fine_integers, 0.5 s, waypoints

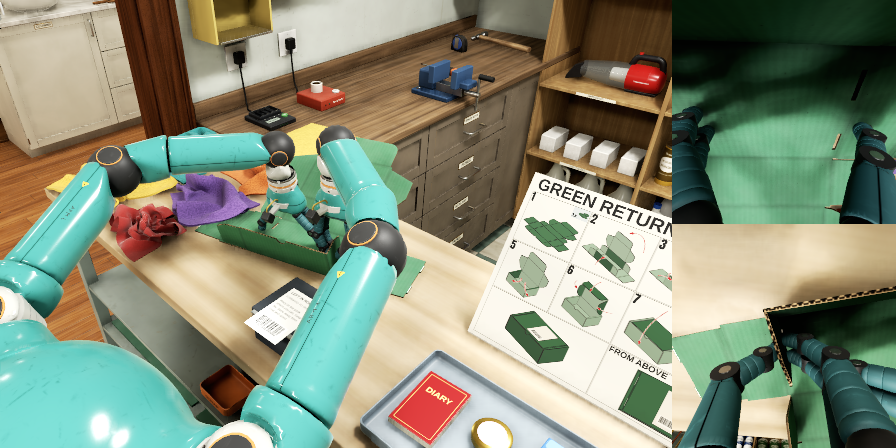R 624 -24 904, -4 0 -100, 6 100 0, 0, tips 0 -8 144, 12 3 146, -12 9 147. L 665 112 870, 16 2 -99, -3 100 1, 126, tips 0 85 140, 12 -90 138, -12 -85 141. Base. Camera -128 -489 1555, 71 44 -55, 51 -86 -2
62415,-2380,90381,-956,-30955,-44,0,0,-774,14371,1151,325,14552,-1152,869,14689,66450,11219,86989,-359,29835,241,12610,0,8473,14011,1151,-9015,13752,-1152,-8450,14058,0,0,0

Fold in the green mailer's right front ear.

59186,-2201,91857,-1108,-32891,136,32,0,1597,12996,1152,-1740,13420,-1151,-1283,13580,66246,11372,85999,-103,29945,709,12610,0,8276,14122,1151,-8200,14215,-1152,-8189,14202,-13,-4,-2
